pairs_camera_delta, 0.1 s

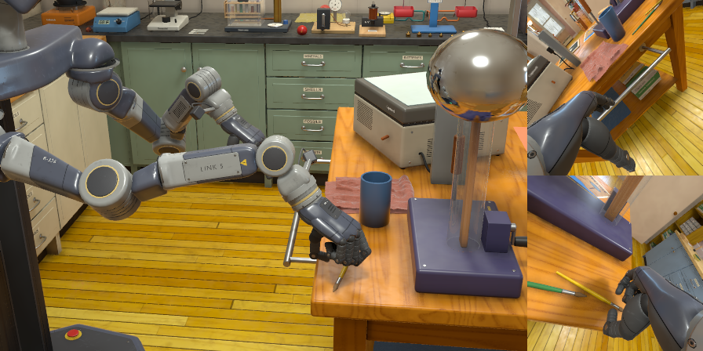R 136 165 1255, 2 92 40, 92 14 -36, 17, tips 17 23 106, 18 66 107, 6 44 73, -10 40 65, -21 39 59. L -40 -12 1693, 2 92 40, -94 -12 32, 96, tips 15 12 123, 21 -106 124, 4 -106 125, -13 -107 122, -28 -104 102. Camera 1463, -2 -92 -40

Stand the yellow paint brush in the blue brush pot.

R: position x=+0 y=+3 z=+1 grip=-3 thumb thumb_x=+1 thumb_y=+4 thumb_z=+0 index index_x=+0 index_y=+0 index_z=+1 middle middle_x=+0 middle_y=+0 middle_z=+1 ring ring_x=+0 ring_y=+0 ring_z=+1 little little_x=+0 little_y=+0 little_z=+1 | L: position x=+0 y=+0 z=+0 rotation rx=+0.0 ry=+0.0 rz=-0.1
